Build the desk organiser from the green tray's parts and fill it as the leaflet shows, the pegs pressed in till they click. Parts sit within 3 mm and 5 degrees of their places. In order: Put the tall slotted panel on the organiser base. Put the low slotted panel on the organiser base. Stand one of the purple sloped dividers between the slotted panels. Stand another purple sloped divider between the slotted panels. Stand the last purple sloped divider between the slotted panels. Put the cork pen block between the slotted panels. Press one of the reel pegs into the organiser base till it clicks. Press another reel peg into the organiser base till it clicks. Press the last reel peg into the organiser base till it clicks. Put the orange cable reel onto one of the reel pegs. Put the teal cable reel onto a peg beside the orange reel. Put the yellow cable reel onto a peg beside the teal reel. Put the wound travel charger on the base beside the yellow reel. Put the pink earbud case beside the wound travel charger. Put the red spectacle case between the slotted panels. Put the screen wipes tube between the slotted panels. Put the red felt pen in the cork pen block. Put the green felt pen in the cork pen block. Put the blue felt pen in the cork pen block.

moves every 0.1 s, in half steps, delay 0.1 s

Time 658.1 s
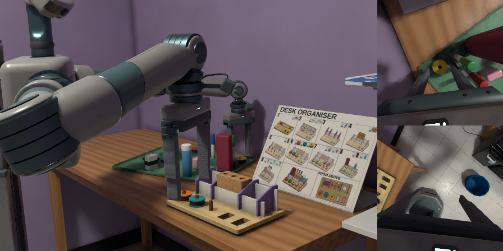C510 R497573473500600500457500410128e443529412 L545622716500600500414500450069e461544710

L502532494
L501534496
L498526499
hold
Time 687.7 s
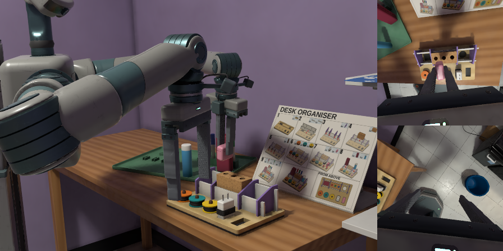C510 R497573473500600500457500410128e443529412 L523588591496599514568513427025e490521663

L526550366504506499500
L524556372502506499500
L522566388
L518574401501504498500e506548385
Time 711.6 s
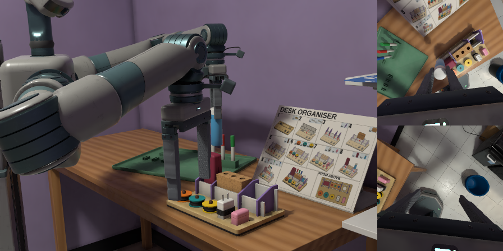C510 R497573473500600500457500410128e443529412 L519566626499600500520500402037e470510698

L567484374499458498500
L569490374499458498500
L569496374499460498500e560490369
L566506379499462498500e554494370
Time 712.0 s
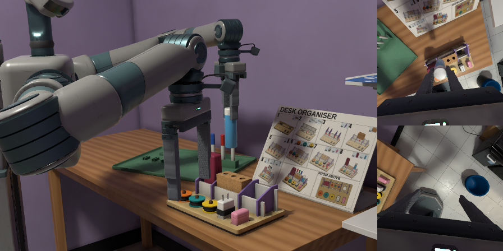C510 R497573473500600500457500410128e443529412 L530564606499600500542501409037e481507679

L562516387499466498500
L554526399499472498500
L548536412499476498500
L539548428501482498500
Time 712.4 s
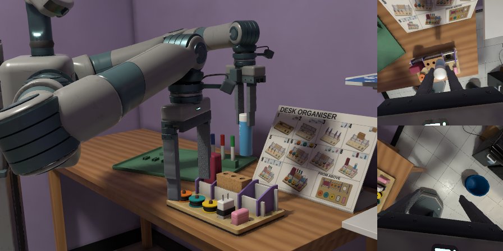C510 R497573473500600500457500410128e443529412 L539567589499600500557500418037e489506660

L530560444501486498500
L522568460501490498500
L513572475
L506564485e510536480
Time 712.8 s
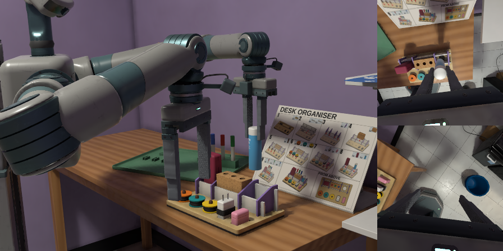C510 R497573473500600500457500410128e443529412 L544576580500600501564501423037e492511648

L502546492
L499530498
L498516499
L498508501
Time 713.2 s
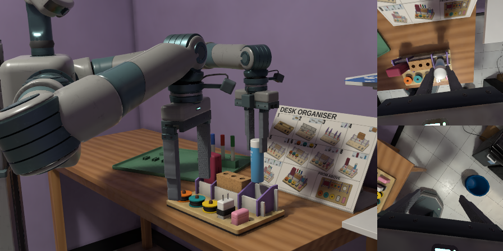C510 R497573473500600500457500410128e443529412 L545583578500600500564500423037e493516646

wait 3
L498498501
hold
hold
L498504499
L499512498503500503500
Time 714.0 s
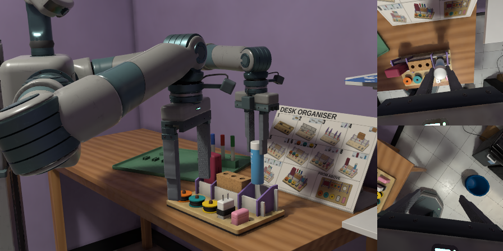C510 R497573473500600500457500410128e443529412 L545584578500600500564500423037e493517647

L500530494507500506500
L502550492510500509500
L505570489514500510500
L507582490514500510500
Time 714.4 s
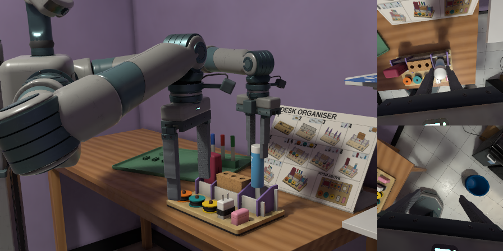C510 R497573473500600500457500410128e443529412 L545588578497600503564504423037e494519643

L505578491512500510500
L504566495510500507500
L501548498
L500530500
